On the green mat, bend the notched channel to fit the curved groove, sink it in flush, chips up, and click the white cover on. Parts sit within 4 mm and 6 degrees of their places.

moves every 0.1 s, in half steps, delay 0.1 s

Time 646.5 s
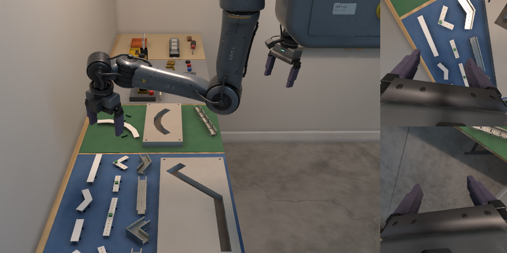C529 R577651608484599501437489577094e655551609 L434667541498599515586509450094e522627525

hold
B500499502
B502498506
B504496511
B506494517
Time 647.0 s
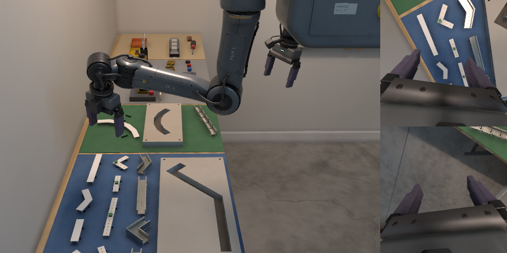C529 R576651608484599501435489576094e654551611 L434667539498599515587509452094e523627525

B507492524
B509491530
B511489535
B512487540
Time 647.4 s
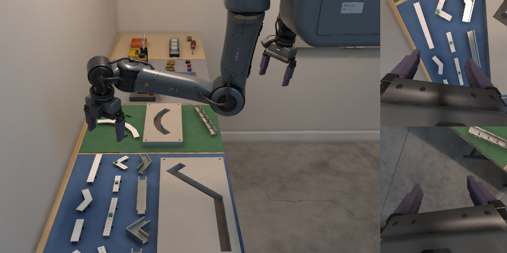C529 R572651610484599499429489570094e649551621 L436667530497599515591509460094e526627523

B514485545
B516484550
B518483554
B519481559
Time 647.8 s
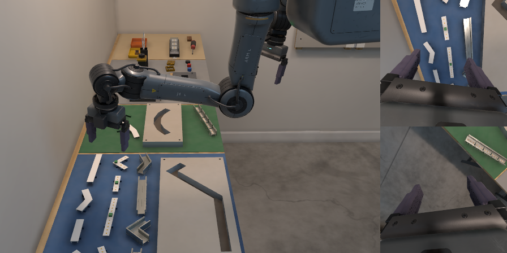C529 R564651614485599497419489558094e638551635 L441667513495599514596509474094e531627520

B520480563
B521479567
B522478570
B524477574
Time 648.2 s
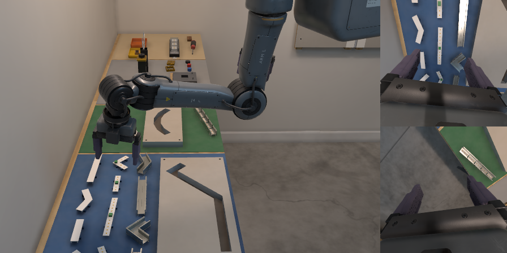C529 R552651616486599494409489540094e620551652 L453667493492599513599509494094e539627518

B525476576
B525475578
B526475581
B527475583
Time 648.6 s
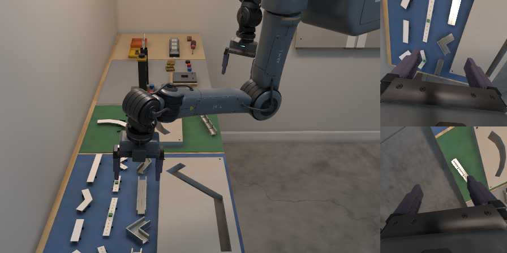C529 R538651616488599491402489518094e596551667 L471667472489599510598509518094e549627517

B527474583
B527474583
B527474584
B528474585
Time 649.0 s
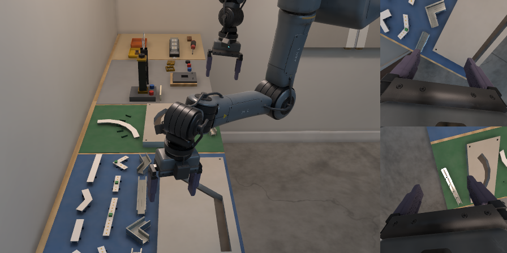C529 R525651612490599488401489495094e574551675 L492667458487599508592509539094e557627519

B527474584
B527474583
B526475581
B526475580
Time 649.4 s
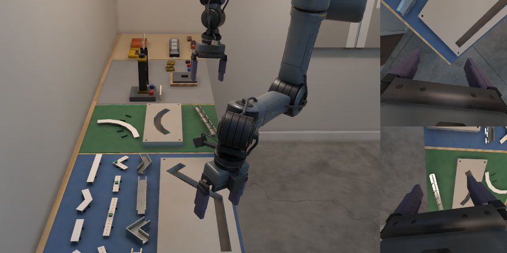C529 R510651604494599486406489467094e535551677 L522667446485599504576509564094e568627524

B525476578
B524476575
B523477572
B523478569
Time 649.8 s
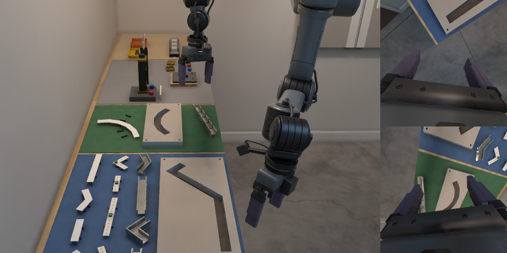C529 R501651596497599485415489449094e514551673 L546667444485599501562509578094e574627528

B522480566
B520481562
B518482558
B516483553
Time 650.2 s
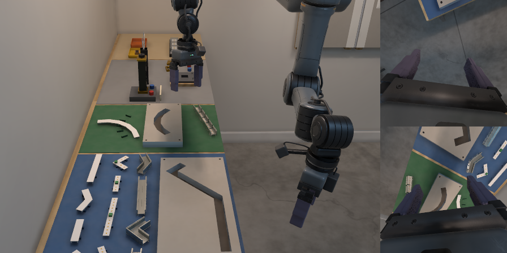C529 R494651585500599484428489431094e486551662 L571667446485599497543509590094e580627536

B515484548
B514486543
B512488538
B510489533
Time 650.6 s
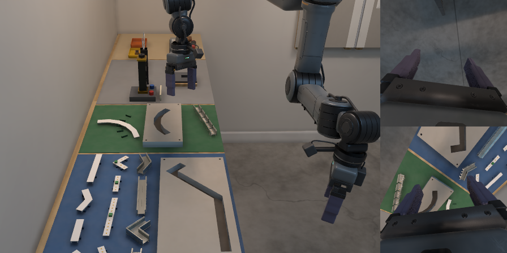C529 R491651578502599485437489423094e475551655 L584667450486599495532509594094e582627540

B508491527
B506493521
B505495516
B503497510
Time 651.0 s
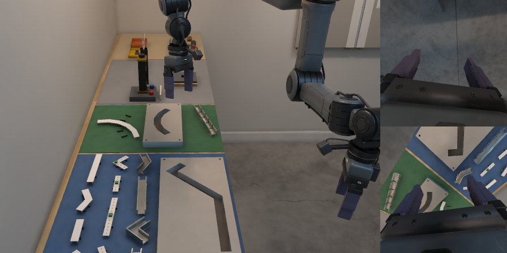C529 R489651573503599485444489418094e466551647 L593667454486599494524509597094e584627544

B501499504
hold
hold
hold
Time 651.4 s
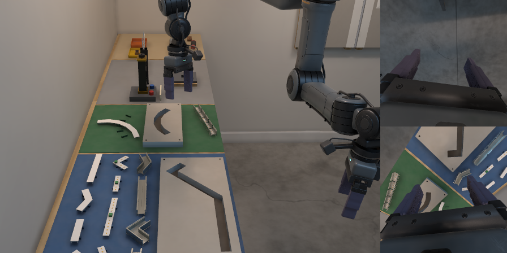C529 R489651573503599485444489418094e466551647 L594667454486599494523509597094e584627544

R500502506498504499500 L492504499500512496500
R501502513497508497500 L484508498497526490500
R504506527495516496500 L471514497497546486500
R505508536493522495500 L458520497497566481500
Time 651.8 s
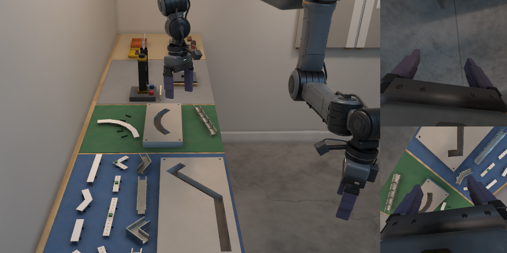C529 R490652576504598482439488422094e465552652 L590668453492600495543508590094e586628545

R505510543492524493500 L450522502497578480500
R502510544492524493500 L450522508497580480500
R504510545492522493500 L449522514499582480500
R504510545491522494500 L449522521502582484500
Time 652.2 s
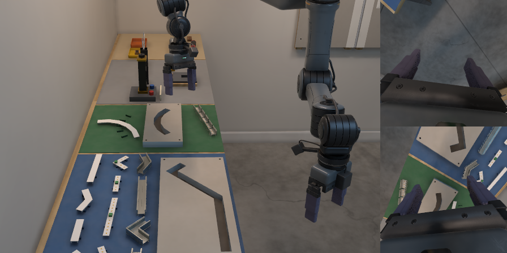C529 R491654585505597475425488435094e463556666 L579673455505600494587498549094e593628546

R504510545491522494500 L449520527503582486500
R504510545492520493500 L448520533505584487500
R504512545492518493500 L450520540505584487500
R502512544491518494500 L450518545507582488500
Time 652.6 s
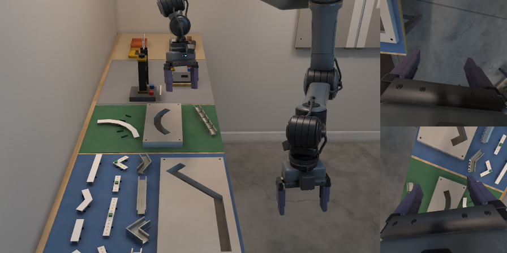C529 R491656595506595469416488448094e465560682 L567678462512599492598487487094e598627549

R504510545492516493500 L452518550508582490500
R503510542494516493500 L453518555507584492500
R503510542493516495500 L454518563507584492500
R505512543491514494500 L455516566507582492500
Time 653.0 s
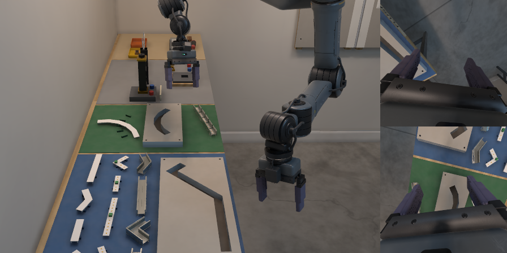C529 R492658605505593463409489460094e469562696 L557682474514598489569483430094e603627552

R502512544493512495500 L455514570509582493500
R503510542494512493500 L454512574509584495500
R502510539494512493500 L455512577507584494500
R503512542493510495500 L459512583507584494500
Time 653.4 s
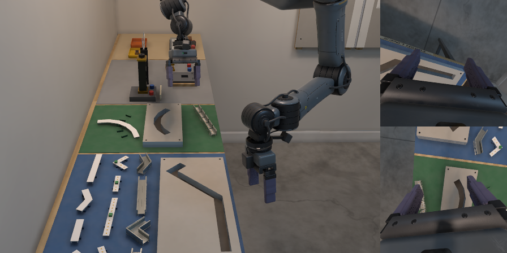C529 R493661614506590458405492469094e476563709 L547685491511598486512485402094e608626554

R504510540493508495500 L461510583508584497500
R503510542493508495500 L459510587508582497500
R502510539493508495500 L460508590505582498500
R502510539493508495460e528490537 L462506590505584498460
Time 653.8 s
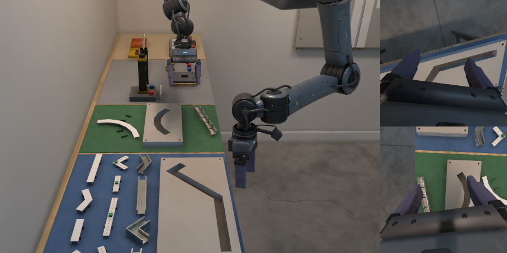C529 R493663623506588453403494476094e483563721 L538686510505599485450490414094e614624552

R502510537493506495460e527490534 L466506592505584498460
R500510539495506496460 L463504593504584500460
R502510539495504496500 L467502595502584501460
R502510537495504496500 L467500595502584501470e483496433
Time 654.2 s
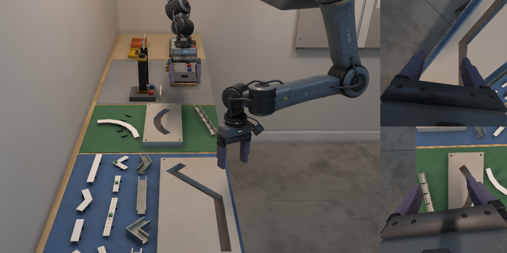C529 R494665631507586450402496480086e488561726 L531687528498599487411492455068e616623547

R501510537495504496467 L468500593502584501500e468498434
R501510537495504496500 L467500595501584503500e458498436
R502510539495502496500 L471498596500584504500e451498438
R502508537496502499500 L472496592500584504500e441496442
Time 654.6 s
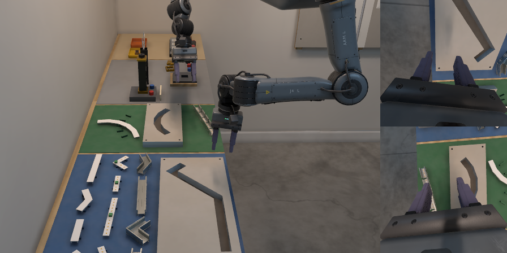C529 R494668640508583446402499483054e495559734 L524687552488599491404491526046e607622528

R501506537496502499500 L473494590500584506500
R502508537497502497500 L473492590500584506500
R502510537497502497500 L476490587501584509500
R502508537496502499500 L476490589502582512500
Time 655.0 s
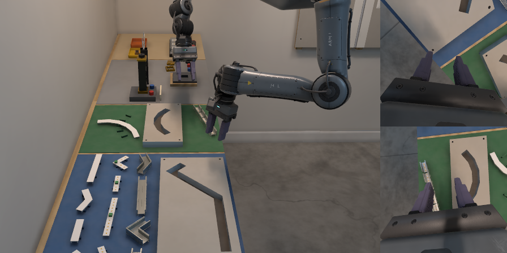C529 R494669648509582443401500484045e501557738 L519686572480598501440487579046e591620517

R501506535496500499500 L479488582501582513500
R501508537496500499500 L480486583500582515500
R501508537496500499500 L481482581502582518500e434482483
R501506537 L482482579503582519500e439480487
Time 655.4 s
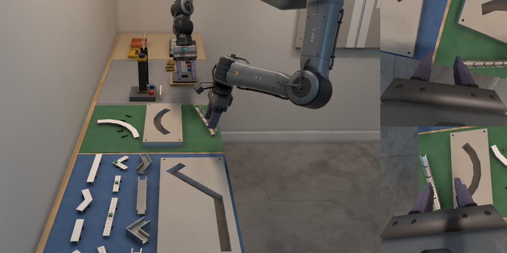C529 R495671656510580441401500484045e505555741 L515683590475596515499484599046e575616511

R501506537498500499500 L483480575506582524500e442476484
R501506537 L486476570507582526500e447474481
R502506537498500499500 L490474565508580529500e455474482
R501504535 L489474560511576532500e463476485
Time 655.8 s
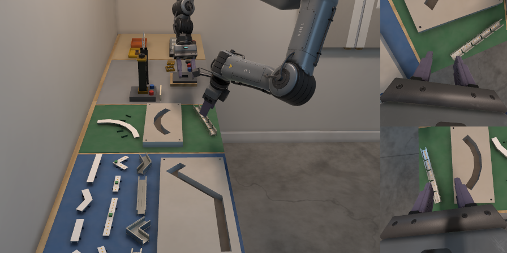C529 R495672664510579440401500484045e508554743 L513679604473591533553486583046e565612509

R500506532498502499500 L491476550514568531500
R502504529 L493476540512556529500
R500502522 L494482526508538523500
R499502513499500502500 L498490516508524514500
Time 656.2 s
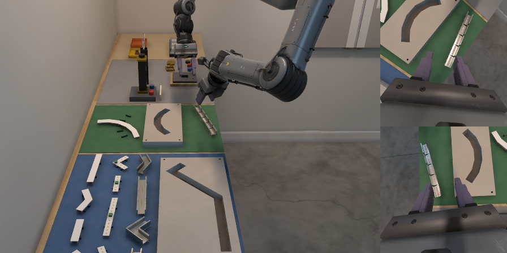C529 R495673671510579439401501485045e512552745 L512674615474580553589498546046e558607506

R500502504 L500494506504512506500
hold
hold
hold
R510510495 L506510507
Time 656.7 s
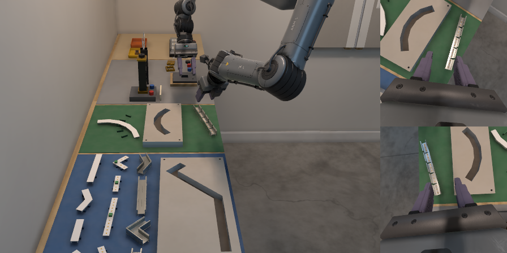C529 R495673672509578439401500485045e512552745 L512673615475579556591500541046e558607505

R523524492500498500500 L513524516500502500500
R537544489500492500500 L524544527500508500500
R542560486500488500500 L529562531500512500500
R540574486501486498500 L528574528502514501500
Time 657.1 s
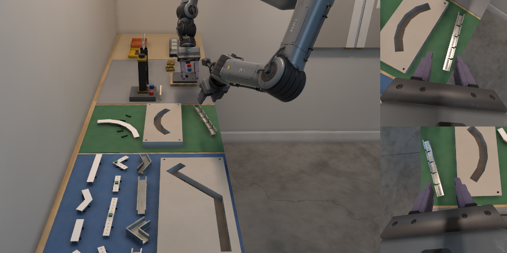C529 R501680670512578439402500481045e506558741 L515680620477579557593500538046e558610510

R532578489500486500500 L522578520502514501500
R522570494500490500500 L513570511499510502500
R512558498500494500500 L508558507500506500500
R504540500 L505540504
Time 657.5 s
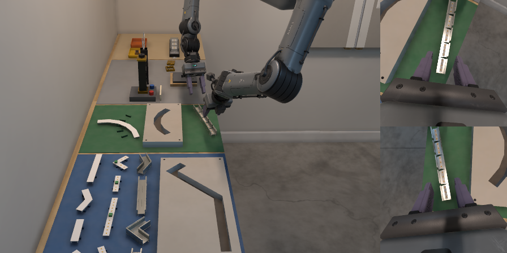C529 R507695667517578440404500473045e500568735 L519695623481579559595500530046e558613515

R503524499 L500524500
R500510500 L500512500
hold
hold
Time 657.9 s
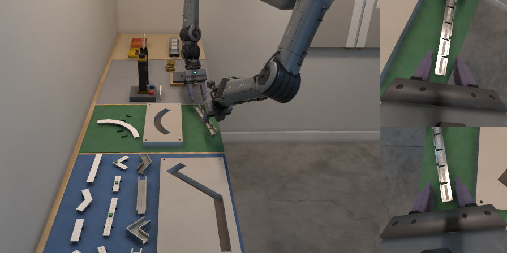C529 R507701667518578440404500472045e498573731 L520701624482578560596500529046e558615518

R500500500
R500502500
R500512500 L499510497
R500524500 L499522497499502502500
R502532501502500501500 L500530500
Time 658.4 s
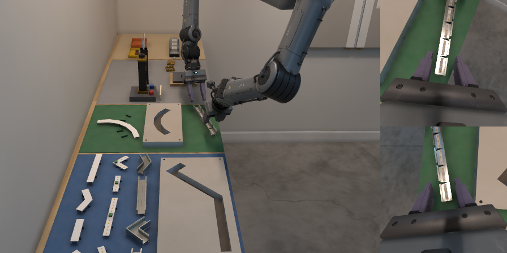C529 R507703667518578440404500472045e498575730 L520703624482578559596500529046e558615519

R501532503 L502530501
R500524500 L502522501
R498514499 L501514498498500499500
L498506499
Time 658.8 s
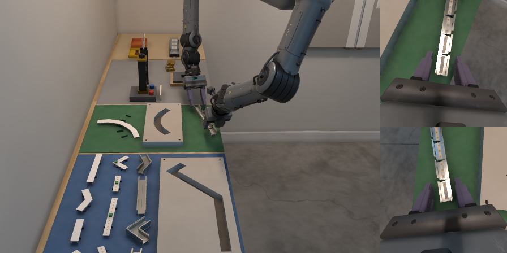C529 R507708668517579441404500472045e498579728 L520708624482578559596501528046e558616521

hold
hold
R500500500500500500460 L500500500500500500460
R500502500500500500460 L500500500500500500460
R500502500500500500460 L500500500500500500460
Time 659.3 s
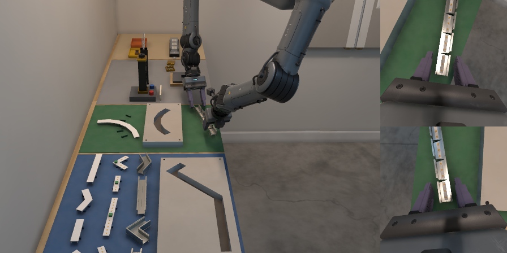C529 R507709668517579441404500472045e498579727 L520709624482579559596501528046e558616521

hold
R500498500500500500460
R500500500500500500471 L500500500500500500464
hold
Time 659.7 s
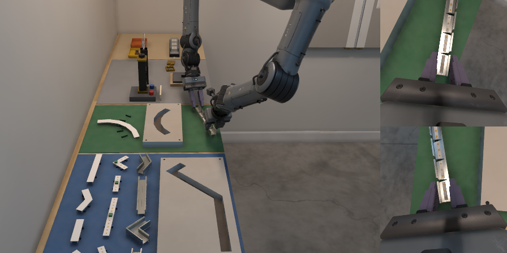C529 R507709668517579441404500472026e498579727 L520709624482579559596501528026e558616521

hold
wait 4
R502484501 L500486500
R500466500500502500500 L498468499500498500500
R488450497500510500500 L486450499500492500500
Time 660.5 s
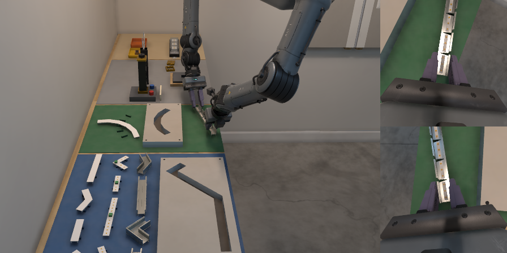C529 R507707668517579441404500472026e498576729 L520706624483579559596500528026e558615520

R477444493498520499500 L472444495500484500500
R468460489498528499500 L457460494502482501500
R460480487500534500500 L448482490502482501500
R459492484498536499500 L444494489500482500500
